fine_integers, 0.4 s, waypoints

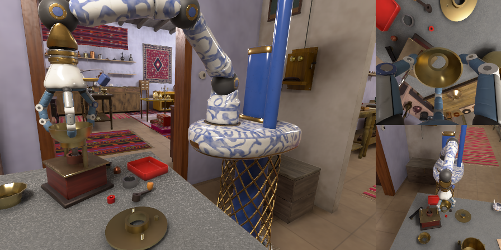R 631 84 1018, -1 1 -100, 87 50 -1, 87, tips 0 -52 147, 45 26 147, -43 26 146. Base. Camera 641 644 1140, -52 -83 -22, -85 53 4
63097,8407,101828,-15690,-27018,-64,8717,0,-5247,14665,4481,2630,14670,-4338,2552,14645,0,0,0

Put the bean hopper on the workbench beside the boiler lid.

63351,14692,88759,-13672,-28086,-119,7241,0,-3611,14489,2381,1230,14270,-2238,1253,14245,-9,21,1
